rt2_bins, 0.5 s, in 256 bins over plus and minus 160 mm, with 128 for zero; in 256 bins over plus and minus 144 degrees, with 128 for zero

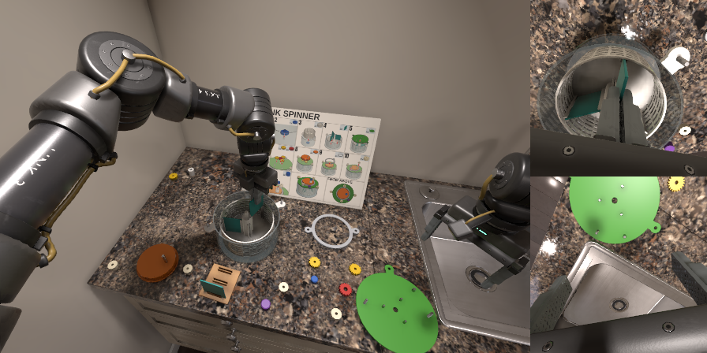R 430 -331 214, 0 0 -100, 76 65 0, 110. L 597 97 134, 0 0 -100, -50 -87 0, 2. Base. Camera 132 11 673, 72 9 -69, 13 -99 0

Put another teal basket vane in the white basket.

0 128 128 128 128 128 128 0 128 128 86 128 128 128 255 128 128 128
